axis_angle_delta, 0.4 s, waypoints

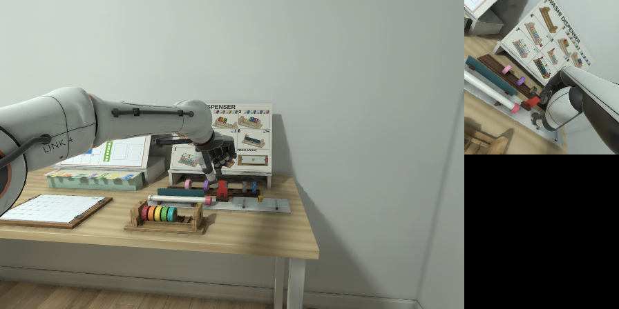R 727 -105 892, 26 -16 -95, 96 7 25, 29, tips 21 31 177, 21 102 178, 9 61 105, -14 57 94, -30 55 84. Base. Camera -18 -298 1169, 95 18 -25, 18 -98 -1

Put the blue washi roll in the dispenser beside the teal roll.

position: 12.1 -10.2 -1.9; rotation: -0.59 -0.81 0.03 0.9; gripper: 2.9; thumb: 0.0 0.0 0.0; index: 0.0 -0.1 0.0; middle: 0.0 0.1 0.0; ring: 0.0 0.0 0.0; little: 0.0 0.0 0.0
base: 0.0 0.0 0.0
